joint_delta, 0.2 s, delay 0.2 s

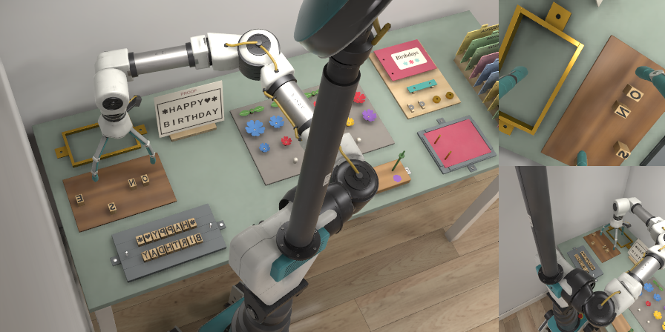R joints 102 10 -102 75 -80 82 78, 559 92 59, 0 0 -100, -97 25 0, 169, tips 0 -91 200, 79 45 200, -79 46 200. Torso joints 288. Base. Camera -262 499 1572, 34 -39 -86, -61 -79 11

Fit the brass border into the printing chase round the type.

R472442500309502509371506t500495500i505503500m496503500 B500500500
